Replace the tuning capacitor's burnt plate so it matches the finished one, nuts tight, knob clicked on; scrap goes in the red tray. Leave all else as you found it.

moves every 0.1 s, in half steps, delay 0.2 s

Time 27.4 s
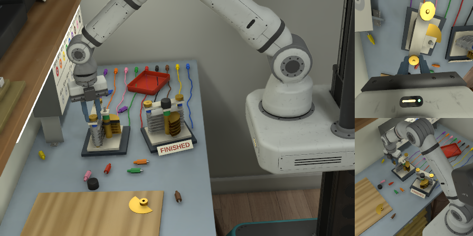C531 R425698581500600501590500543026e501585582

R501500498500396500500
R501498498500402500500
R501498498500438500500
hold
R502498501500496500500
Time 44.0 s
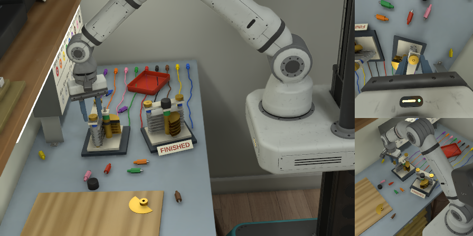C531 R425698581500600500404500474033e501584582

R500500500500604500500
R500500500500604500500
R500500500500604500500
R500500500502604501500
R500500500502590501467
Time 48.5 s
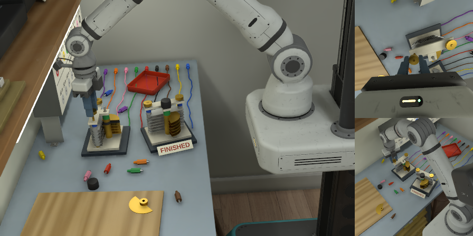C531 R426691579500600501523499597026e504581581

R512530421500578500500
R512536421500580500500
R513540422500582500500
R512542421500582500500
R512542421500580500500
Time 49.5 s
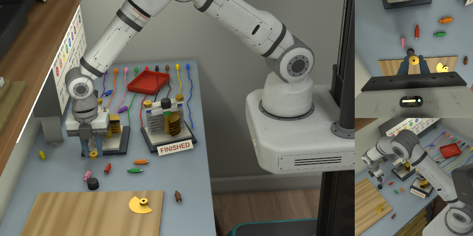C531 R432706539501600501600500493026e501588560

R507552445500556500500
R507550462498540499500
R503542480497522501500
R501534492499510502500
R501518498
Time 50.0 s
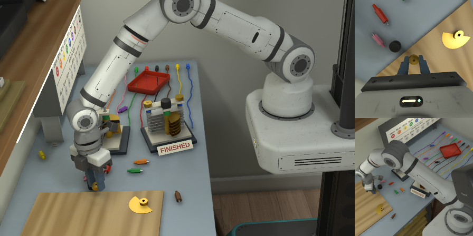C531 R435720522501600501579499439026e497598549

hold
hold
hold
R502502501
R502506501
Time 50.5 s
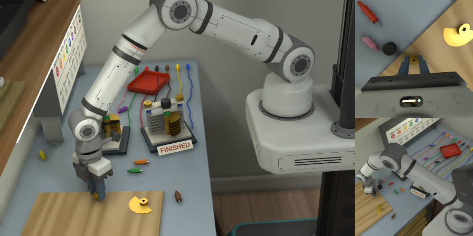C531 R435725521500600500577500436025e495600548

R500508500
R500510500
R500510500
R500510500
R500500500
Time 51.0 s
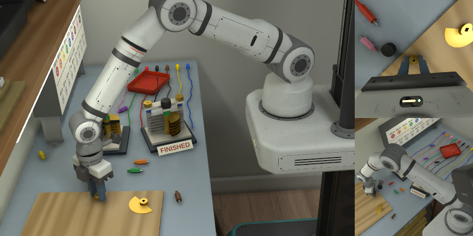C531 R435727521500600500577500436025e495601548

hold
hold
hold
hold
hold
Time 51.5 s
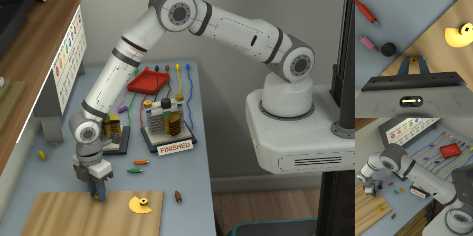C531 R435727521500600500577500436025e495601548

R502500501500500500513
hold
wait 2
R500488500
R499472502
R498452512500514500504
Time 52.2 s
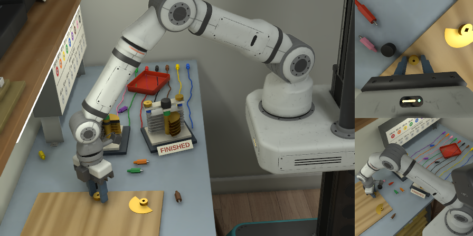C531 R435727521500600500577500436038e495601548

R497434531500536500500
R494430551500556500500
R494440564500572500500
R494452570500582500500
R493458572502584501500
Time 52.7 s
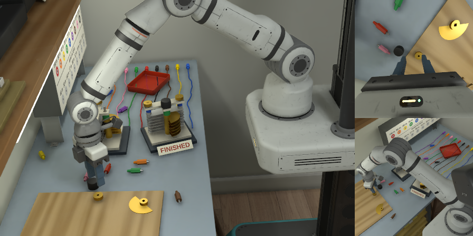C531 R434713528500600500559500419042e499593553

R493462572503582499500
R491462571500582500500
R493462572500584500500
R493462572502584501500
R493466572502582501500
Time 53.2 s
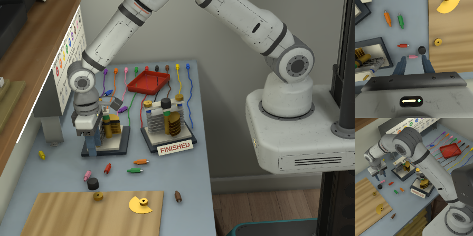C531 R432702547500600500485500401042e503585565

R491470571500582500500
R493476572500582500500
R493480572502584501500
R493484572502584501500
R491488571500582500500
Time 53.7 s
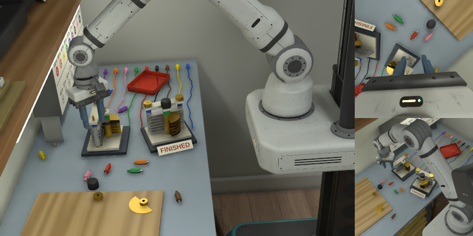C531 R429693567500600500419500441042e505580575

R491492571500582500500
R493494572500584500500
R493496572502584501500
R493498572502582501500
R492500569502580501500
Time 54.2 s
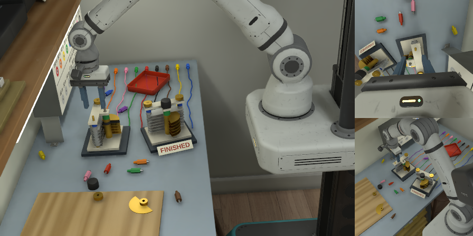C531 R427690587500600500401500516042e505580584

R493502566500576500500
R495506554500560500500
R496510535502540501500
R498510518502522501500
hold
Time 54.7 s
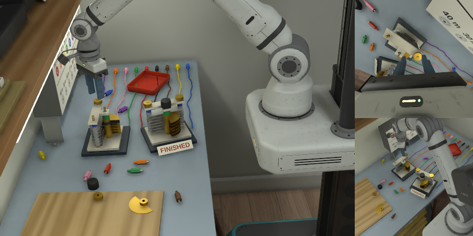C531 R425690605500600500436500577042e504582593

R499500502500502500500
R501500498
hold
R500508500
R500520500
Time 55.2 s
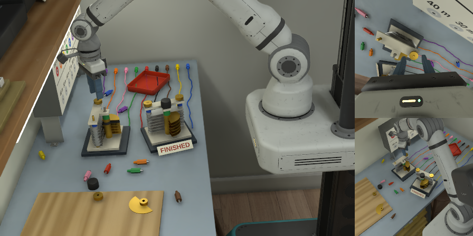C531 R424692607500600501444500583042e503583594

R502530501
R502532501
R500522500499500502500
R500508500
hold
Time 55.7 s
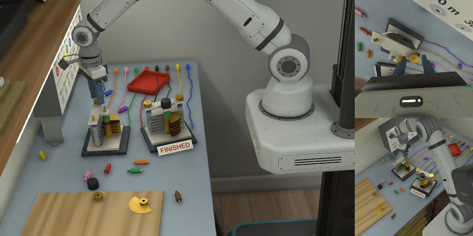C531 R425697607500600501444500583042e501586594

hold
R501500498500500500460
R501500498500500500460
R500500500500500500460
R500500500500500500462
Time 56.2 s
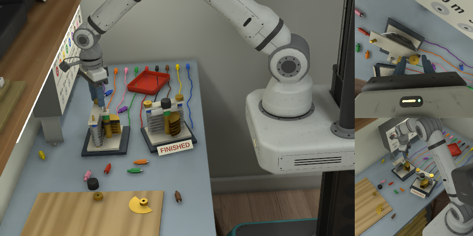C531 R425699607499600500444499583042e501586594

hold
hold
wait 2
R500508500
R500516500500494500500
R500516500500472500500
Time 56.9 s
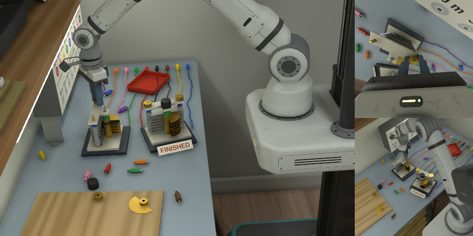C531 R425699607499600500444499583026e500586594

R500516500500448500500
R500518500500438500500
R500518500500440500500
R500518500500460500500
hold
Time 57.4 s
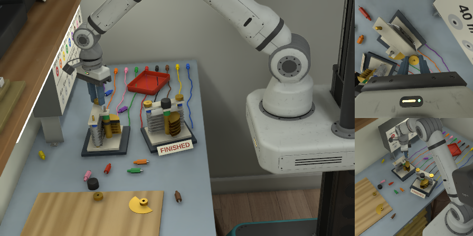C531 R425699607499600500418499557026e500586595

hold
hold
R500516500500454500500
R500516500500410500500
R500514500501394498500
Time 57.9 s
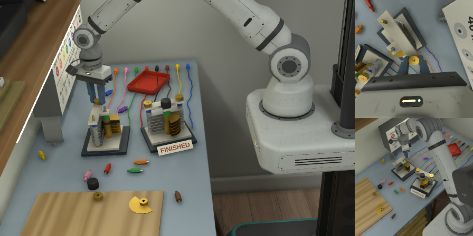C531 R425699607499600500410499543026e500586595

R500514500501392498500
R500514500500392500500
R500512500500392500500
R500512500501390498500
R500510500501390498500
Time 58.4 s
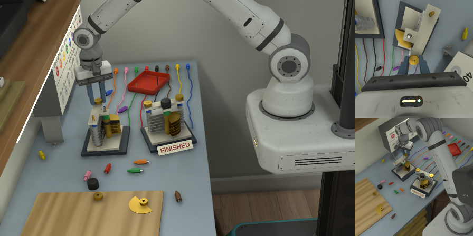C531 R425699607499600500414499448026e500586595

R500510500501392498500
R500510500501392498500
R500508500501392498500
R500508500500392500500
R500508500500392500500
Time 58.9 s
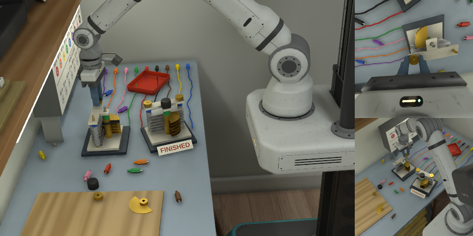C531 R425698607500600500498500400026e500586595

R500506500500390500500
R501506498500390500500
R501504498500392500500
R501504498500392500500
R501504498500392500500
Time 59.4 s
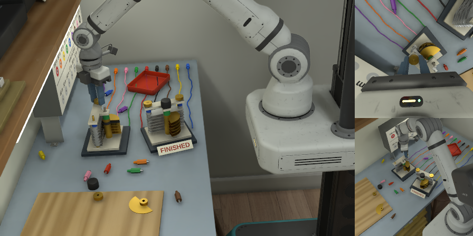C531 R425698607500600500584500446026e500586595

R501502498500392500500
R501502498500390500500
R501502498500390500500
R501500498500392500500
R501500498500392500500
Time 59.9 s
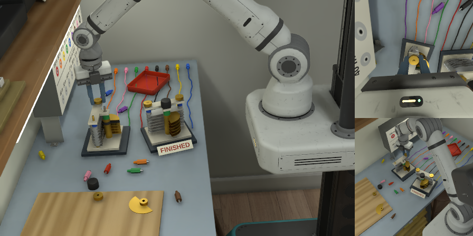C531 R425698607500600500591500543026e500586595

R501500498500398500500
R501500498500436500500
R501500498500476500500
hold
hold
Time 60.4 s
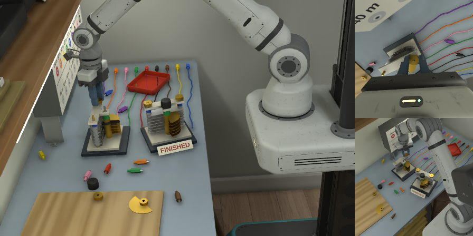C531 R425698607500600500534500594026e500586594

R501500498500546500510
R501500498500592500508
R501500498500608500500
R500498500500610500500
R499498502500608500500
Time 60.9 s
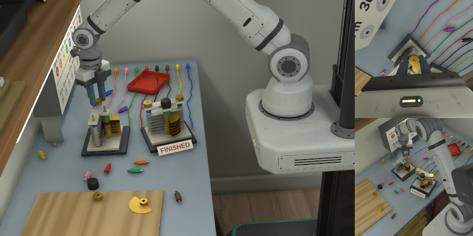C531 R425698607500600500570500571034e500586594

R500500500500608500500
R502500501500608500500
R502500501500610500500
R500500500500610500500
R500500500500608500500
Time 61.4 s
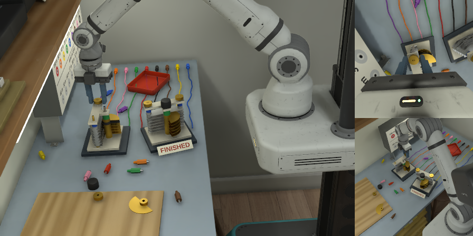C531 R425698607500600500597500477034e500586595

R500500500500608500500
R500498500500608500500
R500498500500610500500
R500500500500610500500
R500500500500608500500
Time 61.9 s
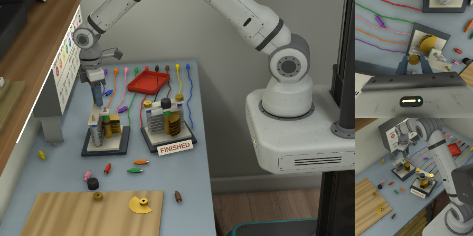C531 R425698607500600500531500405034e501586595

R500500500500608500500
R500500500500608500500
R500500500500608500500
R500500500500610500500
R501500498500610500500
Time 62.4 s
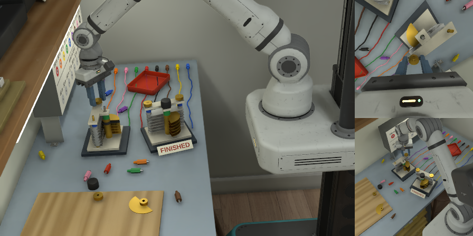C531 R425698607500600500434500425034e500586595

R501500498500608500500
R502498501500608500500
R499498502500608500500
R500500500500610500500
R500500500500610500500
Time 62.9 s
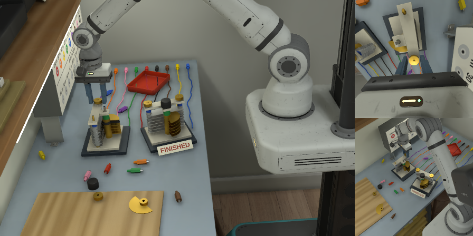C531 R425698607500600500401500517034e500586594

R502500501500594500466
R500500500500518500500
R500500500500436500500
R500500500500398500500
R500500500500390500500
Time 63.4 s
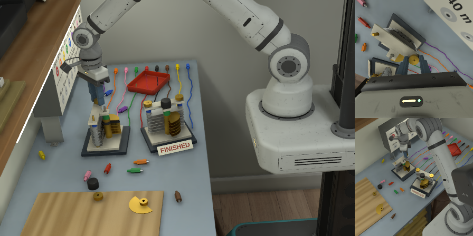C531 R425698607500600500426500567026e500586595

R500500500499390502500
R500500500500392500500
R500500500500392500500
R500500500500390500500
R500500500500390500500
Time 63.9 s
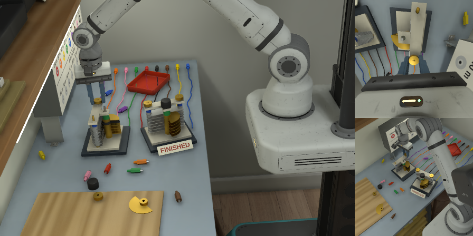C531 R425698607500600500404500472025e500586595

R500500500500392500500
R500500500500392500500
R500500500500390500500
R500500500498390499500
R500500500498392499500
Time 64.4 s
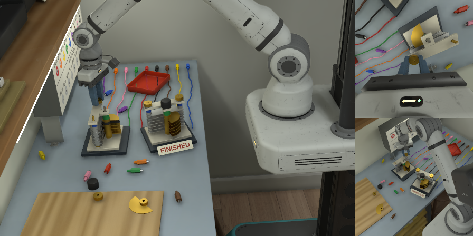C531 R425698607500600500474500403025e500586594

R500500500500392500500
R501500498500392500500
R501500498500392500500
R501500498501390498500
R501500498501390498500
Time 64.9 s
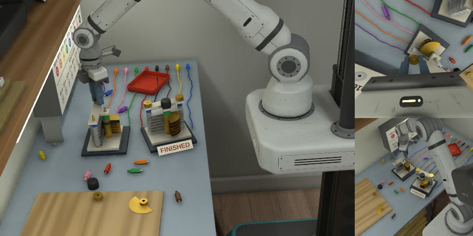C531 R425698607500600500569501428025e501586595

R501500498501392498500
R501500498501392498500
R501500498501390498500
R501500498501390498500
R501500498501392498500
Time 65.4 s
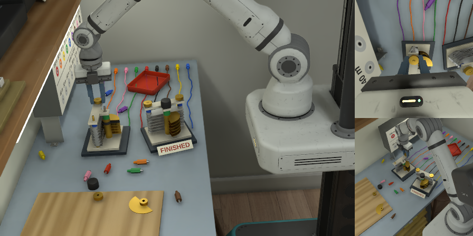C531 R425698607499600500598500522025e501586595

R501500498501392498500
R501500498501398498500
R501500498501436498500
hold
R501500498500496500500
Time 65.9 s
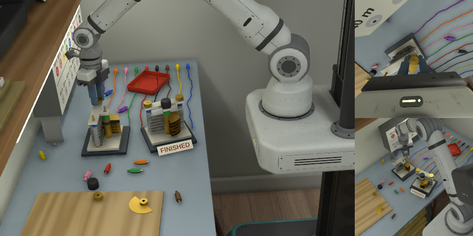C531 R425698607500600500538500593025e501586595

hold
hold
R501500498500546500510
R501500498501592498509
R501500498501610498500
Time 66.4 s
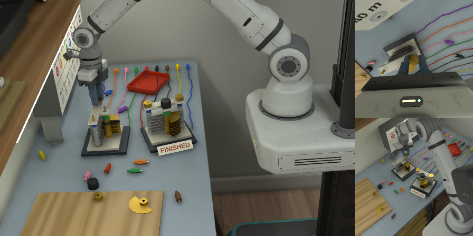C531 R425698607499600500537500593025e501586595

R500500500500610500500
R502498501500610500500
R502498501502610501500
R500500500502608501500
R500500500500608500500
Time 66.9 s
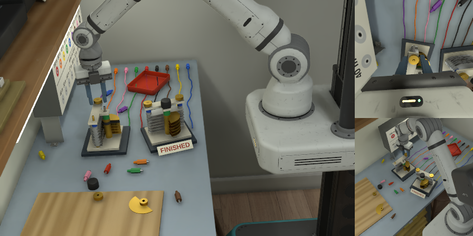C531 R425698607500600500599500517034e500586595

R500500500500608500500
R500500500500608500500
R500500500500610500500
R500498500500610500500
R500498500500608500500
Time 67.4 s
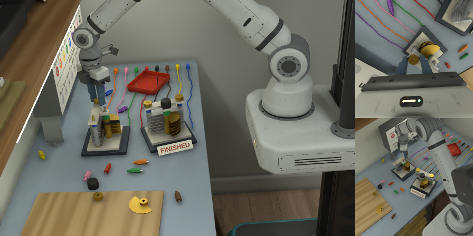C531 R425698607500600500566500425034e500586594

R500500500500608500500
R500500500500610500500
R500500500500610500500
R502498501500608500500
R502500501500608500500
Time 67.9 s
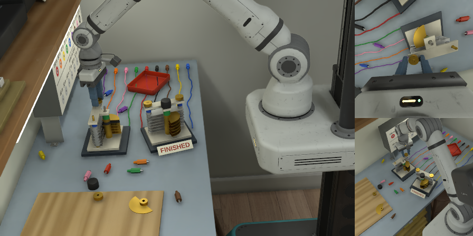C531 R425698607500600500469500405034e500586595

R500500500500608500500
R500500500500608500500
R500500500500610500500
R500500500500610500500
R500498500500608500500
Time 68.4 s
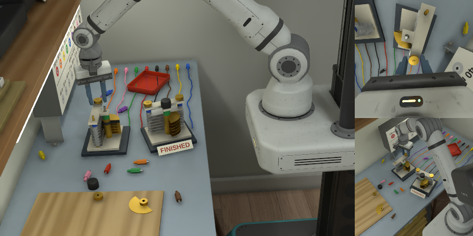C531 R425698607500600500403500476034e500586595

R500498500502608501500
R500500500502608501500
R500500500500594500466
R500500500500518500500
R500498500500436500500
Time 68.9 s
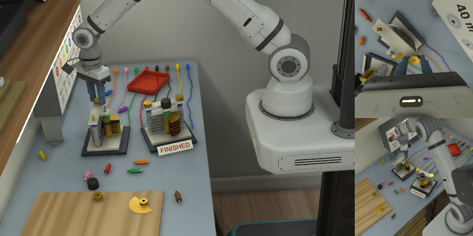C531 R425698607500600500429500570034e500586594

R501498498500398500500
R500498500500392500500
R500498500500392500500
R500498500498390499500
R500498500498390499500
